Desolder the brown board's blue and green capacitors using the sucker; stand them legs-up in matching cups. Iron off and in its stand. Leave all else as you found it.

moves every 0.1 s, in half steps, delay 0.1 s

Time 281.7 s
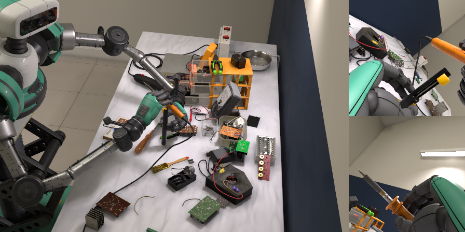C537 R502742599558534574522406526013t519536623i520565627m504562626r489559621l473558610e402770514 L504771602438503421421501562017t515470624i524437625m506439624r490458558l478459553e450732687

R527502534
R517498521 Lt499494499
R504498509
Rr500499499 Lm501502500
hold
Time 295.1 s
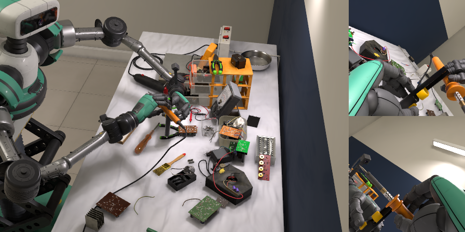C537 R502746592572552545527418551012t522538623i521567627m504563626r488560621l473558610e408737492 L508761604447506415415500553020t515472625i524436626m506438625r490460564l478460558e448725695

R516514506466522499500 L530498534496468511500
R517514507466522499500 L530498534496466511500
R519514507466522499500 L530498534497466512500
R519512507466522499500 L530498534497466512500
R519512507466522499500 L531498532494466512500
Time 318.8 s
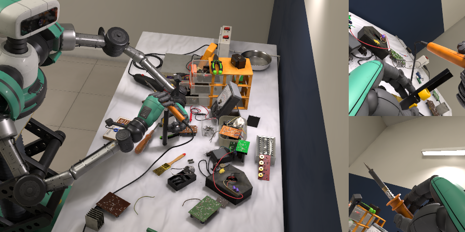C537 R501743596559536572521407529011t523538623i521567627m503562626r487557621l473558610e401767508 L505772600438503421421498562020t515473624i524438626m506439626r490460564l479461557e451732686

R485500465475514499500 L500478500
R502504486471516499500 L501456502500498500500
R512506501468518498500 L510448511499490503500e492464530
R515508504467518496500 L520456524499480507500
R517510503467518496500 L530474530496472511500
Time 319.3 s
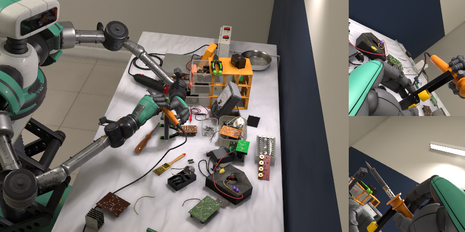C537 R501745591570551551525417549011t523539622i521567627m504563626r487557621l473558610e405744493 L508762602444501417417497556020t514473624i524438626m506438626r490460564l479461557e449726692

R519512502468518498500 L534490535494468512500
R519510502466518499500t499518492m500497499r500500501 L537498535494468512500
R518510505466518499500 L536498534496466511500
R519510507466518499500 L534498533496466511500
R517512507466518499500t499519491r500498499 L534498535494466512500
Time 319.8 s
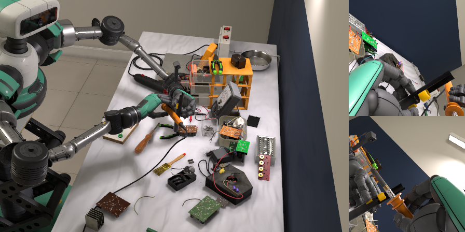C537 R506748591576559525532431565011t524539622i521568627m504563626r487558622l473558610e413723493 L517761610468494405406490532020t514473624i524438626m506438626r490460564l479461557e445727699

R517512507466518499500 L536498534494466512500
R517512507466518499500 L536498534494466512500
R519512507466518499500t499517493i500484496e539446548 L535498532496466511500
R520512508466518499500e539452554 L535498532496466511500
R520510508468520498500t499518492m500498499e536458556 L535496532494466512500
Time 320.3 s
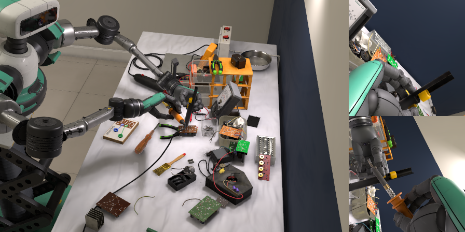C537 R512752591579561494543452577010t524540622i521568627m504563626r487557622l473558610e423708502 L528760618499489401402481503020t514473624i524438626m506438626r490460564l479461557e439730706

R519512507467518496500e535468559 L534500533494466512500
R519512507467518496500 L524514522497476508500e487528504
R519516507466518499500 L513534514498486505500e496524495
R522510509468518498500 L507520505
R519520513468518498500
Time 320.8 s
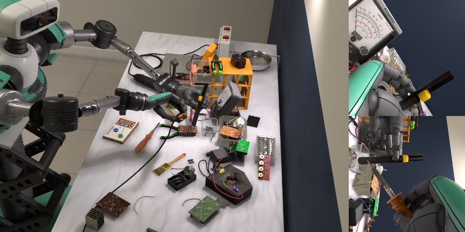C537 R517755591577552463555475580011t525540622i521568627m504563626r487557622l473558610e432700518 L535764624520486403405473484020t514473624i524438626m506438626r490460564l479461557e436736708

R522524523472516498500t498519492m500498500 L500500500500498500500
R525530534478512500500e529532570
R524532540487508500500e523548553
R518530538e516550539
R509516524e507530519
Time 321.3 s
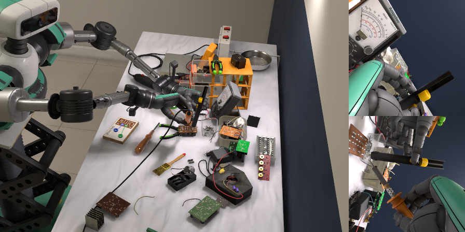C537 R523762598572542445564490576010t525540622i521569627m503563627r487557622l473558610e439705535 L535765625521486403405473483020t514473624i524438626m506438626r490460564l479461557e435737708

Re502514504 L497498499
hold
hold
Lt502498500
hold
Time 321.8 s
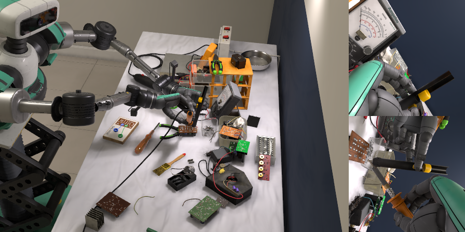C537 R524764600572542445564489576010t525540622i521569627m503563627r487557622l473558610e440709537 L535765624521486403405473483020t514473624i524438626m506438626r490460564l479461557e435737708

L498496501
L496494500
hold
hold
hold
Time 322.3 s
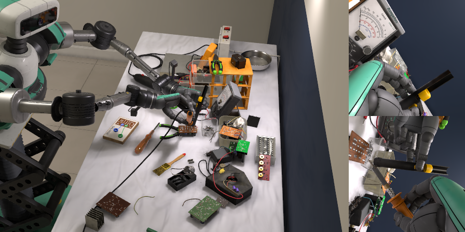C537 R524764600572542446564489576010t525540622i521569627m503563627r487557622l473558610e440709537 L535764624521486403405473483020t515474624i524438626m506439626r490460564l479461557e435737709

R505508496 L498502501
R507516492e501522493 L496506502
R509520491e500530491 L495510503t500497499
R506518495e501528493 L495508503
R504510498 L495506503
R501508502 L494508501
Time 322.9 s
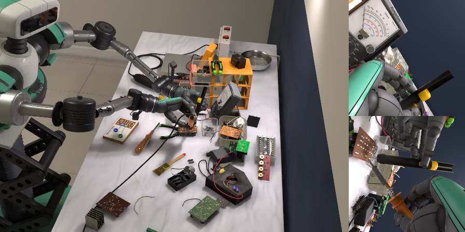C537 R526767599572542445564489576010t525540622i521569627m503563627r487557622l473558610e440714536 L534766625521486403405473483020t515473624i524438626m506438626r490460564l479461557e434737709

L496502502
R498500501
hold
hold
L499498498
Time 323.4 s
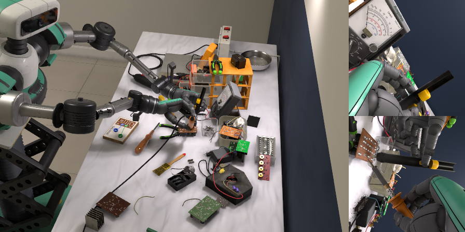C537 R526769599572542446564489576010t525540622i521569627m503563627r487557622l473558610e441715536 L533767625521486403405473483019t515473624i524438626m506438626r490460564l479461557e434738709

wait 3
R501500502
hold
R498502501
hold
hold
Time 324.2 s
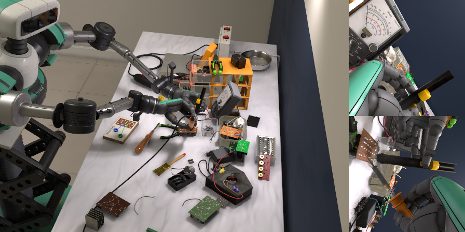C537 R526769599572542446564489576010t525540622i521569627m503563627r487557622l473558610e441715537 L533767625521486403405473483019t515473624i524438626m506438626r490460564l479461557e434738709

R500500500 Lt500498500
hold
hold
R499500503
hold
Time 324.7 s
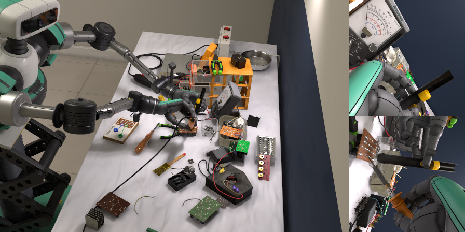C537 R526769599572542446564489576010t525541622i521569627m503563627r487557622l473558610e441715537 L533767625521486403405473483020t515473624i524438626m506438626r490460564l479461557e434738709

Rt497519491m501498499 L497500499
hold
L497500499
Rt497517492 L499500498
hold
L499502498
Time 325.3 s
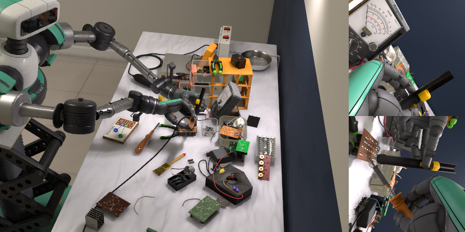C537 R526769599572542446564489576010t524540622i521569627m504563627r487557622l473558610e441716537 L533767625521486403405473483020t515473624i524438626m506438626r490460564l479461557e434739709

Rt497518491
hold
L498500501
L498502501
Rt497517492i499483495
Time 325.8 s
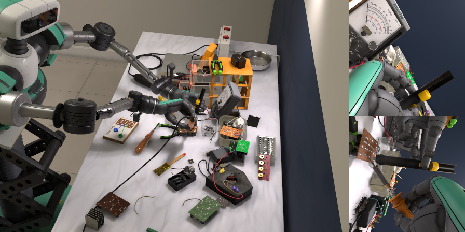C537 R526769599572542446564489576010t524541621i521569627m504563627r487557622l473558610e441716537 L533768624521486403405473483020t515473624i524438626m506438626r490460564l479461557e434739709

hold
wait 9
L500498500
R500500500 L499498503
hold
L499498503
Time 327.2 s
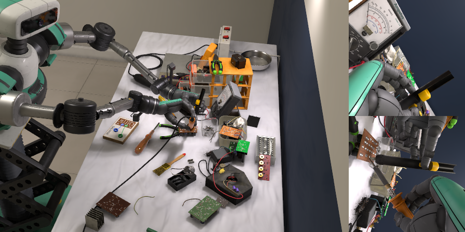C537 R526769599572542446564489576010t524540621i520568627m504563626r487557622l473558610e441716537 L533768625521486403405473483020t515473624i524438626m506438626r490460564l479461557e434739709

L498500501
L498502501
hold
hold
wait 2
L500498500
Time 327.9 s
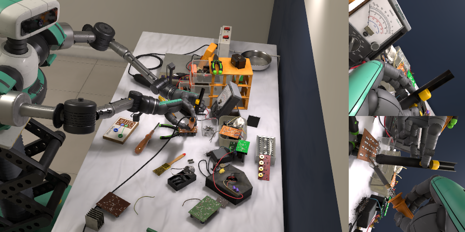C537 R526769599572542446564489576010t524540621i520568627m504563626r487557622l473558610e441716537 L532768625521486403405473483020t515473624i524438626m506438626r490460564l479461557e434739709

L501496502
hold
hold
hold
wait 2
L497500499
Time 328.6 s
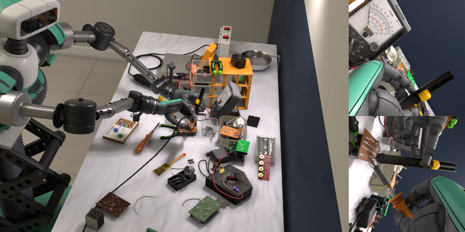C537 R526769599572542446564489576010t524540621i520568627m504563626r487557622l473558610e441716537 L533768625521486403405473483020t515473624i524438626m506438626r490460564l479461557e434739709

hold
hold
L500500500
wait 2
Lt500496499i499502499m500502499r500499499
Lr500499498l500499499
Lt500495499i499503499m500503499l500499498
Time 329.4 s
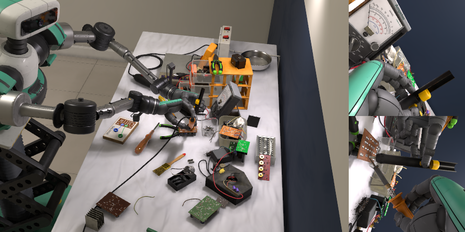C537 R526769599572542446564489576010t524540621i520568627m504563626r487557622l473558610e441716537 L532768625521486403405473483019t515473624i524439625m506439625r490459564l479461557e434739709

L498502501r500500498
hold
hold
L500500500
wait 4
Lt499495499r500499499l501500499
hold
hold
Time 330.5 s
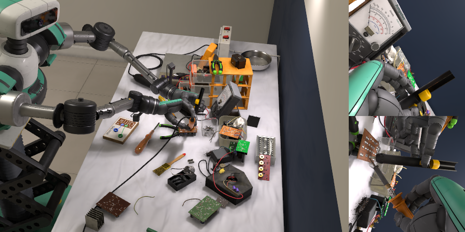C537 R526769599572542446564489576010t524540621i520568627m504563626r487557622l473558610e441716537 L532768625521486403405473483018t515472624i523439625m506439625r490459561l478460555e434739709

hold
hold
hold
R491476478
R482456458503498501500
R475446452512494501500
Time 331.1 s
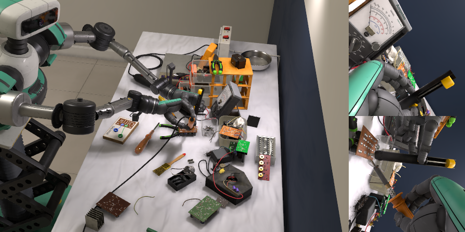C537 R525766597573542446564489576010t524541621i520569627m504563626r487557622l473558610e440715535 L532768625521486403405473483018t514472624i523440625m506439625r490458561l479460555e434739709

R470452461523488502500e468470420
R473462475529484501500
R474470488532482502500
R475482494533482504500t498518492i501483496m500498499
R479480497534482501500 L500496500
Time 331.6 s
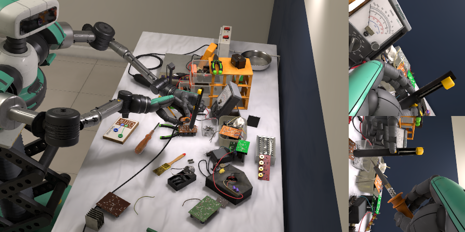C537 R518757590577554467554472580010t524541621i520568627m504563626r487557622l473558610e433709516 L532768625521486403405473483018t514472624i523440625m506439625r490458561l479460555e434738709

R479482497534482501500 L505476502500502500500
R476482496532482502500 L508458503502506499500
R476482496532480502500 L494462492502516495500t502495499r500500499
R478484495532480502500e465528459 L477480476503526492500
R480484496532482502500e464532462 L468494466504534489500
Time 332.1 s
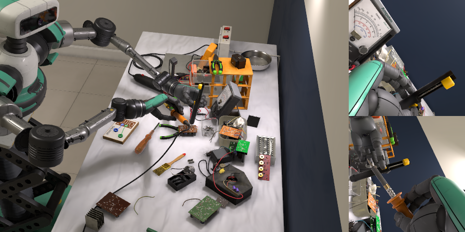C537 R512753591579561498541450576011t524540621i522569627m504564627r487557622l473558610e424716502 L532762624514487402404475490018t514472624i523440625m506439625r490459560l479460554e435734710

R480484496532482502500e465540468 L465500464504536489500
R479484497534482501500e464548471 L463502465504534489500t500494499i500502499
R478486495535482503500 L463502465504534489500t500495499
R479486497532480502500 L464502466504534489500
R479486497532480502500 L463502465504534489500
